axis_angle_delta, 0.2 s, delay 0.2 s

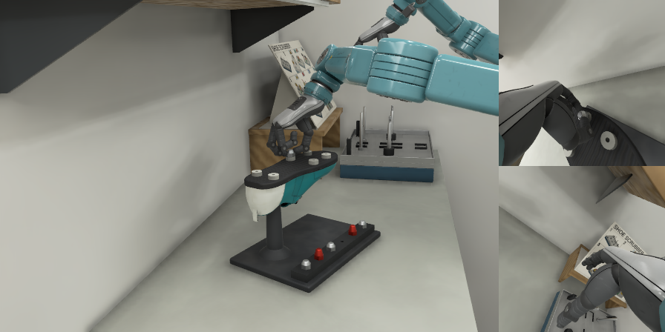R 532 -196 353, 0 0 -100, 100 0 0, 96, tips 15 -12 123, 21 106 124, 4 106 125. L 603 212 196, 0 0 -100, -63 -78 0, 5, tips 18 -32 106, 18 -61 108, 7 -43 65. Base. Camera 197 1125 470, 47 -84 -28, -88 -48 -5

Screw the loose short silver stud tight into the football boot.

right position: 0.0 0.0 0.0
left position: 0.2 0.2 -0.1; rotation: 0.00 0.01 -1.00 35.7; gripper: 0.0; thumb: 0.1 -1.3 -0.7; index: 0.2 1.3 -0.7; middle: 0.0 -0.1 -0.1
base: 0.0 0.0 0.0
